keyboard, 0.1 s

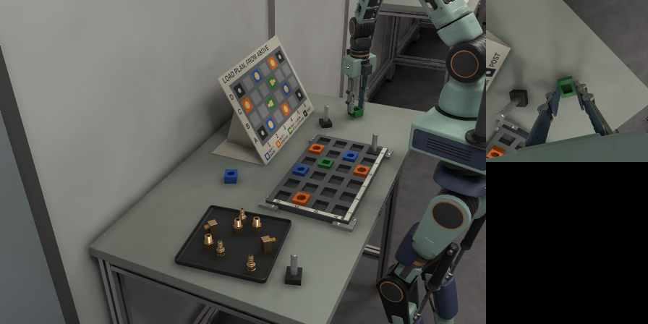R 367 827 1693, 1 100 0, 88 -1 47, 35. Base. Camera 871, -2 53 85, 100 4 0

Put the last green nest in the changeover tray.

> a6 r10 s15 e1 x11
